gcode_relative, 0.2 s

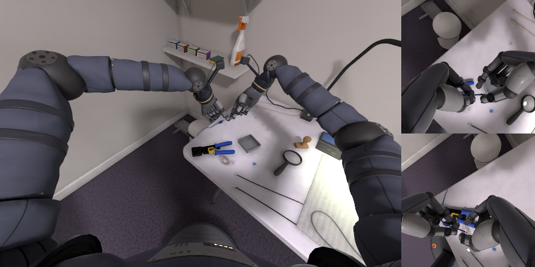R 554 -116 941, -67 47 -57, 69 11 -72, 9, tips 15 30 124, 16 64 126, 7 43 74, -10 40 66, -22 39 60. L 543 -87 939, -28 -73 -63, -74 -26 63, 0, tips 15 -40 125, 17 -52 126, 6 -45 62, -10 -43 56, -22 -42 51. Base. Head 2 50. Camera 128 3 1323, 65 3 -76, 4 -100 0

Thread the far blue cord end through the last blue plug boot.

T1 G91 G1 X5.2 Y-13.5 Z1.7 A0.0 B0.0 C0.0 S8.2
T2 G91 G1 X0.0 Y0.0 Z0.0 A0.0 B0.0 C0.0 S0.6
T2 M100 (thumb) 1.1 0.4 -0.4
